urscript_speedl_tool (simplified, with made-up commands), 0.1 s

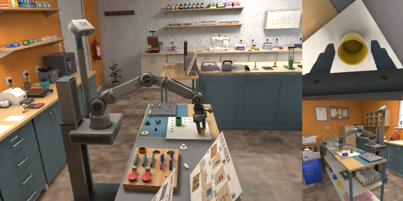R 312 753 1462, 13 98 -11, -61 -1 -79, 61. Base. Camera 814, -1 34 94, 100 4 0

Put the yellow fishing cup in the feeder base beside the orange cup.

speedl(in_tool([0.004, 0.000, 0.000, 0.00, 0.00, 0.00]), a=5)
rq_move(166)
set_base([0.000, 0.000, 0.00])
